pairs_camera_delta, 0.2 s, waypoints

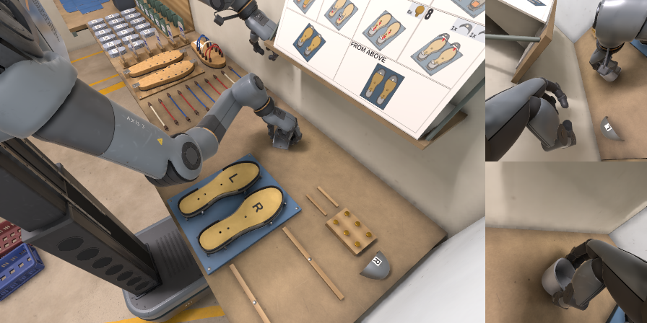R 136 -82 866, 6 60 80, 96 19 -22, 49, tips 17 12 124, 26 78 125, 6 78 125, -13 40 60. L 83 -351 854, 21 46 86, -79 -43 43, 12, tips 17 -26 107, 26 -66 109, 6 -44 75, -13 -40 66. Base. Camera 1529, -6 -60 -79

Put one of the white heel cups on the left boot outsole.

R: position x=-4 y=-9 z=-17 rotation rx=+0.0 ry=-0.4 rz=+0.3 grip=-15 thumb thumb_x=+1 thumb_y=+11 thumb_z=-1 index index_x=-1 index_y=-6 index_z=-1 middle middle_x=+0 middle_y=-6 middle_z=-1 ring ring_x=+0 ring_y=+1 ring_z=-2 | L: position x=+0 y=+0 z=+0 rotation rx=-0.3 ry=-0.2 rz=+0.5 grip=+1 thumb thumb_x=+0 thumb_y=+0 thumb_z=+0 index index_x=+0 index_y=+0 index_z=+0 middle middle_x=+0 middle_y=+0 middle_z=+0 ring ring_x=+0 ring_y=+0 ring_z=-1 | base forward=+0 left=+0 turn_left=+0.0
